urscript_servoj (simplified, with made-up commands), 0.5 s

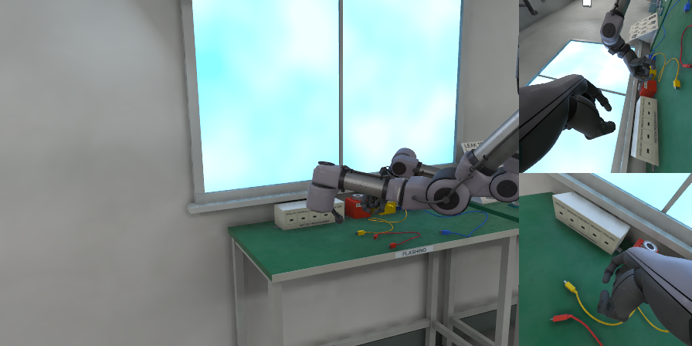R joints 7 4 96 -3 -72 41, 521 -298 60, 3 29 -96, 82 -55 -14, 4, tips 16 32 109, 22 60 110, 5 43 74, -11 40 66, -27 37 59. L joints 33 -10 65 76 -75 -123, 624 -66 184, 55 -67 -49, 40 73 -56, 9, tips 15 -30 125, 22 -64 125, 5 -44 74, -11 -40 66, -27 -38 59. Torso joints 481. Base. Camera 201 1276 555, 43 -88 -21, -90 -43 -4
right: servoj([0.1274, 0.0682, 1.6766, -0.0439, -1.2602, 0.7069])
right: rq_move(244)
right: set_thumb([0.016, 0.032, 0.109])
right: set_index([0.022, 0.060, 0.110])
right: set_middle([0.005, 0.043, 0.074])
right: set_ring([-0.011, 0.040, 0.066])
right: set_little([-0.027, 0.037, 0.059])
left: servoj([0.5776, -0.1720, 1.1297, 1.3283, -1.3040, -2.1435])
left: rq_move(231)
left: set_thumb([0.015, -0.030, 0.125])
left: set_index([0.022, -0.064, 0.125])
left: set_middle([0.005, -0.044, 0.074])
left: set_ring([-0.011, -0.040, 0.066])
left: set_little([-0.027, -0.038, 0.059])
set_torso([0.481])
set_base([0.000, 0.000, 0.0000])

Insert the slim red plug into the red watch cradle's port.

right: servoj([0.1227, 0.0722, 1.6810, -0.0422, -1.2628, 0.7069])
right: set_index([0.022, 0.061, 0.110])
right: set_ring([-0.012, 0.040, 0.066])
right: set_little([-0.027, 0.037, 0.060])
left: servoj([0.5718, -0.1754, 1.1350, 1.3264, -1.3048, -2.1415])
left: set_thumb([0.015, -0.029, 0.125])
set_base([0.039, 0.048, 0.0000])
